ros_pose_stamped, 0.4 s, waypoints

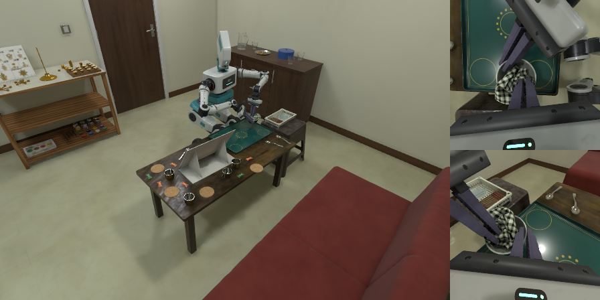R 483 -87 82, 63 41 -66, 42 -89 -16, 8. L 437 -30 95, 1 -21 -98, -100 0 -1, 7. Base. Camera 1454 -1897 1245, -46 66 -59, 81 59 2
right_pose: {position: {x: 0.4826, y: -0.0865, z: 0.0816}, orientation: {x: -0.896, y: -0.169, z: -0.380, w: 0.159}}
right_gripper: {position: 0.0078}
left_pose: {position: {x: 0.4367, y: -0.0303, z: 0.0948}, orientation: {x: 0.702, y: -0.704, z: 0.080, w: 0.072}}
left_gripper: {position: 0.0066}
base: {forward: 0.0000, left: 0.0000, turn_left: 0.000}

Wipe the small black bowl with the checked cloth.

right_pose: {position: {x: 0.4851, y: -0.0888, z: 0.0824}, orientation: {x: -0.896, y: -0.164, z: -0.382, w: 0.158}}
right_gripper: {position: 0.0002}
left_pose: {position: {x: 0.4352, y: -0.0576, z: 0.0896}, orientation: {x: 0.702, y: -0.705, z: 0.075, w: 0.073}}
left_gripper: {position: 0.0060}
base: {forward: -0.0002, left: 0.0000, turn_left: 0.000}
